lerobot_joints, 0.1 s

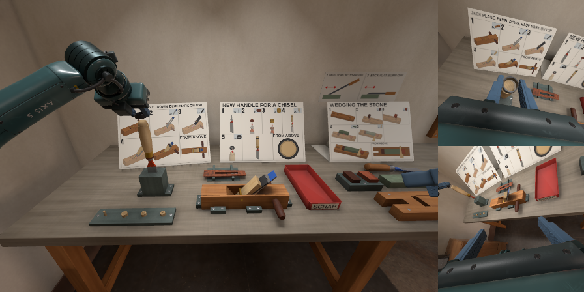R joints 112 128 -67 133 -55 78 17, 260 -392 273, 70 37 -61, 10 -90 -43, 110. L joints 97 24 -67 77 -123 78 40, 668 104 312, 76 -13 -64, -17 -99 1, 32. Torso joints 274. Base. Camera 119 -20 452, 87 -19 -45, -22 -98 0
{"right_j1.pos": 112.3, "right_j2.pos": 128.2, "right_j3.pos": -67.5, "right_j4.pos": 132.7, "right_j5.pos": -55.2, "right_j6.pos": 78.2, "right_j7.pos": 17.0, "right_grip.pos": 100, "left_j1.pos": 96.7, "left_j2.pos": 24.0, "left_j3.pos": -66.8, "left_j4.pos": 77.0, "left_j5.pos": -123.0, "left_j6.pos": 78.0, "left_j7.pos": 40.2, "left_grip.pos": 29, "t1.pos": 273.8, "forward.pos": 0.0, "left.pos": 0.0, "turn_left.pos": 0.0}

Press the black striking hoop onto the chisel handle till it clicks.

{"right_j1.pos": 112.3, "right_j2.pos": 128.2, "right_j3.pos": -67.5, "right_j4.pos": 132.7, "right_j5.pos": -55.2, "right_j6.pos": 78.2, "right_j7.pos": 17.0, "right_grip.pos": 100, "left_j1.pos": 96.5, "left_j2.pos": 23.6, "left_j3.pos": -67.0, "left_j4.pos": 76.1, "left_j5.pos": -123.4, "left_j6.pos": 77.3, "left_j7.pos": 39.8, "left_grip.pos": 0, "t1.pos": 273.8, "forward.pos": -0.1, "left.pos": 0.0, "turn_left.pos": 0.0}
